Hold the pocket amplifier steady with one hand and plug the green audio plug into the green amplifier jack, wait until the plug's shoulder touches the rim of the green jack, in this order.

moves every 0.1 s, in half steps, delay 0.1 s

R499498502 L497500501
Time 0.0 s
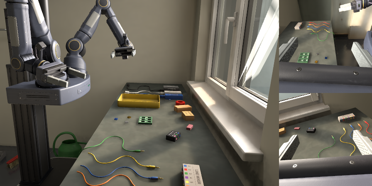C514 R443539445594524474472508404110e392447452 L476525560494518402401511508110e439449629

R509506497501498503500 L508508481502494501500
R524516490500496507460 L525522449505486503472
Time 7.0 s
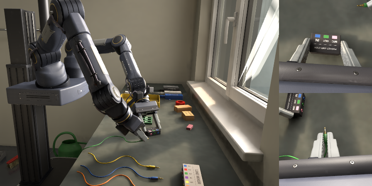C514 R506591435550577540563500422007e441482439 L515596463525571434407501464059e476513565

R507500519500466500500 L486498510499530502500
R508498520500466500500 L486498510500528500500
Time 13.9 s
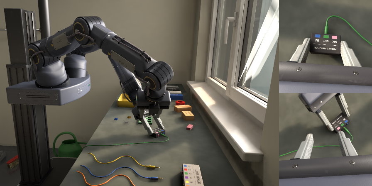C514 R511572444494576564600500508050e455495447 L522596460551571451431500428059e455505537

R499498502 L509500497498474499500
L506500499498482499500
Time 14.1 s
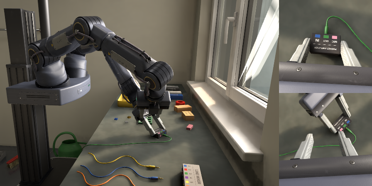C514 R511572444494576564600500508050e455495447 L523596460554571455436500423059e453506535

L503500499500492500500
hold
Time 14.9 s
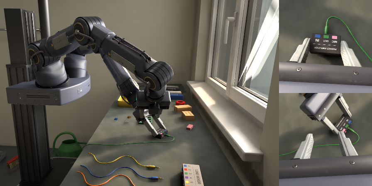C514 R511572444494576564600500508050e455495447 L524596459558571460444500417070e451509533

L496496502
hold
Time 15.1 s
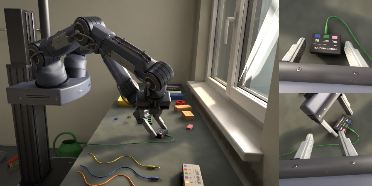C514 R511572444494576564600500508050e455495447 L524596459558571460443500417078e451508533

L495490504
L489470509
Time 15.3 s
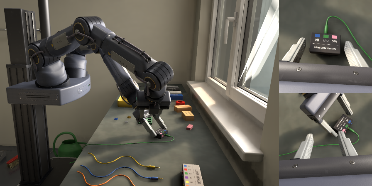C514 R511572444494576564600500508050e455495447 L524596459558571460443500418078e451508533

L479446517
L470428523
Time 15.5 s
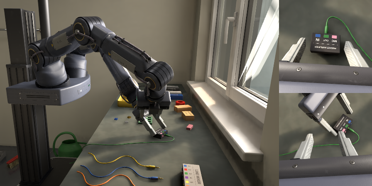C514 R511572444494576564600500508050e455495447 L523594460558571460443500418078e450505533

L467420524
L469424520
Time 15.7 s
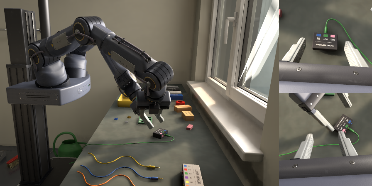C514 R511572444494576564600500508050e455495447 L520586462558571460443500418078e447495533

L474440517
L485468512
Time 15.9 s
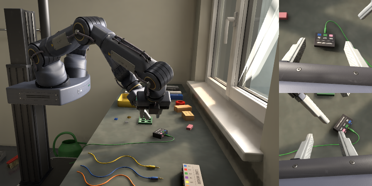C514 R511572444494576564600500508050e455495447 L516576465558571460443500418078e442483535

hold
hold
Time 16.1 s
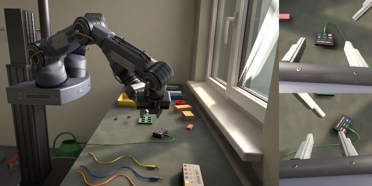C514 R511572444494576564600500508050e455495447 L515574465558571460443500418078e442482536

hold
L499498502
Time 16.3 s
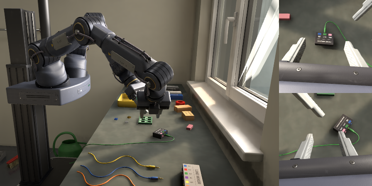C514 R511572444494576564600500508050e455495447 L515574465558571460443500418078e442482536

hold
hold
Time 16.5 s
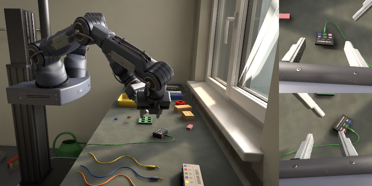C514 R511572444494576564600500508050e455495447 L515574465558571460443500418078e442482536

hold
hold
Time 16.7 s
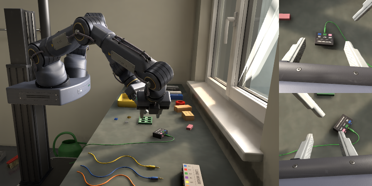C514 R511572444494576564600500508050e455495447 L515574465558571460443500418078e442482536

hold
hold
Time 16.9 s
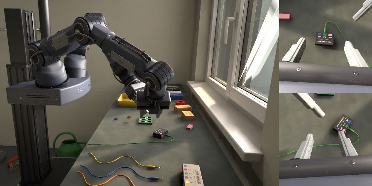C514 R511572444494576564600500508050e455495447 L515574465558571460443500418078e442482536

hold
hold
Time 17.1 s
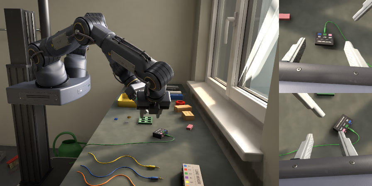C514 R511572444494576564600500508050e455495447 L515574465558571460443500418078e442482536

hold
hold
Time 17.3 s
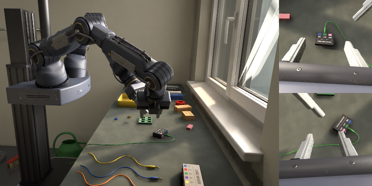C514 R511572444494576564600500508050e455495447 L515574465558571460443500418078e442482536

hold
hold
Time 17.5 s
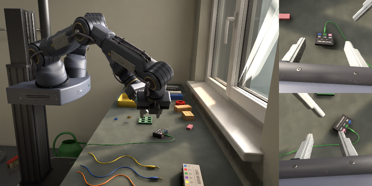C514 R511572444494576564600500508050e455495447 L515574465558571460443500418078e442482536

done
